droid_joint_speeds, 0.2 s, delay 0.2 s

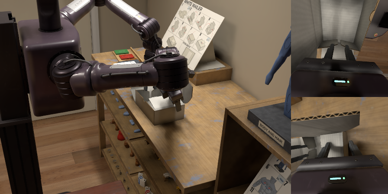R joints 104 37 -110 111 -50 -8 163, 517 -38 88, 35 33 -88, 5 -94 -33, 62. L joints 117 30 -126 101 -65 21 71, 483 150 76, -3 -1 -100, -100 -4 3, 35. Torso joints 613. Base. Camera -90 -1219 829, 33 82 -48, 93 -37 1

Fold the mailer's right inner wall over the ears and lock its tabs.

[-0.07, -0.58, -0.07, -0.10, -0.57, -0.58, 0.33, 0.64, 0.01, 0.00, 0.00, 0.00, -0.01, 0.01, 0.00, 0.67, -0.005, 0.000, 0.000, 0.00]
